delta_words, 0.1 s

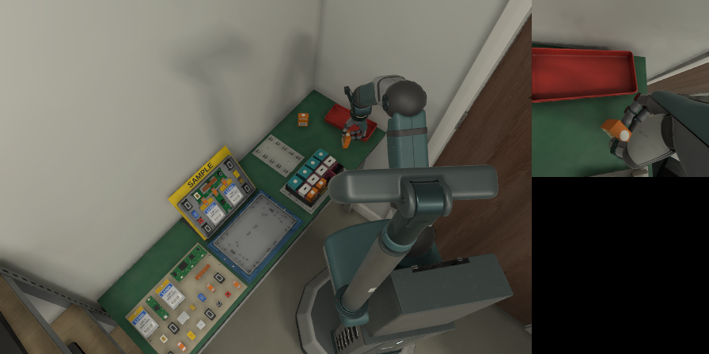R 245 1249 874, -60 80 -7, 79 60 9, 15, tips 17 48 120, 23 76 101, 5 78 107. Base. Camera 2134, -4 87 49, 100 5 0

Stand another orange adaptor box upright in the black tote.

R left 7 up 38 near 15 cw 5 close 14t501507497i500499500m500498500 B500500500
